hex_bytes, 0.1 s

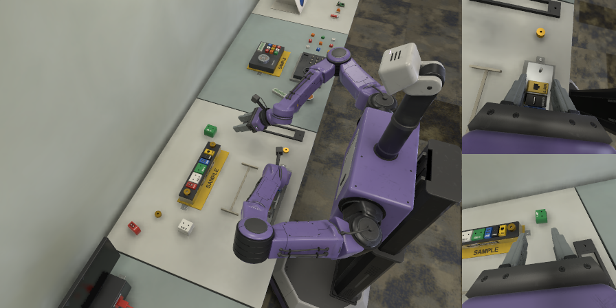R 41 1048 930, -75 60 29, 36 0 93, 50. L 197 1118 732, 23 79 57, 93 0 -37, 50. Base. Camera 1178, 0 80 59, 100 -1 0

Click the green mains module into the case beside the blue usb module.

84080E86D7EA80081265D8427E17808128017EA769800800800
